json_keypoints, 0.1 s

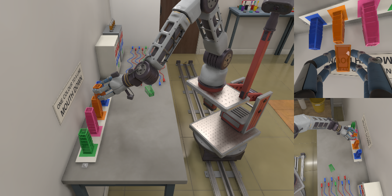R 992 -41 191, 62 -62 -49, 71 71 -1, 34, tips 18 -25 147, 18 26 147, -18 23 146, -18 -23 146. Base. Camera 1152 667 680, -39 -69 -61, -87 50 0
{"arm": {"points": [917.7, 33.3, 249.3, 972.5, -60.0, 190.7, 1010.7, -21.6, 190.3], "thumb": [18.5, -24.6, 146.8], "index": [18.4, 25.6, 146.6], "middle": [-18.4, 23.0, 146.4], "ring": [-18.4, -22.8, 146.3]}, "base": [0.0, 0.0, 0.000]}

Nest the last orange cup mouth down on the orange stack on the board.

{"arm": {"points": [912.4, -8.5, 238.7, 990.6, -87.8, 189.8, 1013.4, -55.4, 189.6], "thumb": [18.2, -19.5, 145.7], "index": [18.4, 18.3, 145.0], "middle": [-18.4, 16.5, 144.8], "ring": [-18.4, -17.7, 145.1]}, "base": [0.1, 0.1, 0.000]}
